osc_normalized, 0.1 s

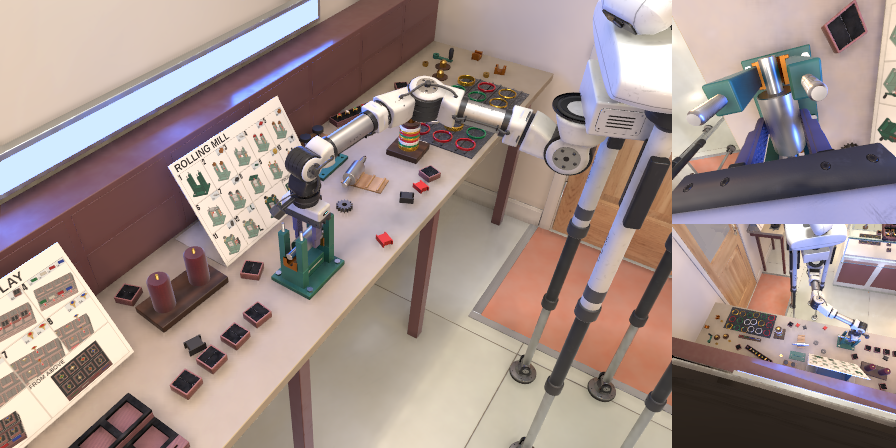R 825 220 119, -1 0 -100, 93 -37 -1, 42. Base. Camera 518 1251 1110, 17 -73 -66, -97 -22 0

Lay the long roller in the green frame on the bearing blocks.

[-0.002, -0.001, -0.032, 0.001, -0.006, 0.000, 0.41, 0.000, 0.000, 0.000]
